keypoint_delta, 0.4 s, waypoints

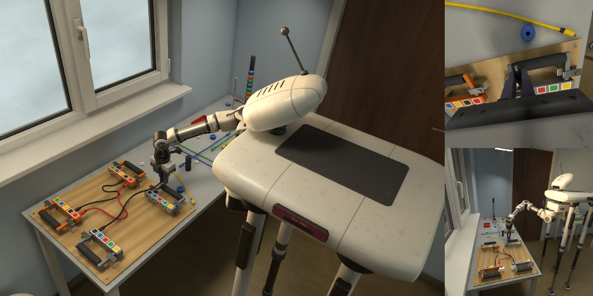R -186 1061 1159, 2 100 2, 80 0 -60, 12. Base. Camera 1155, 4 60 80, 100 -7 0

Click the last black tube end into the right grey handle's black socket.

R429505428509501492490501506 B500500500
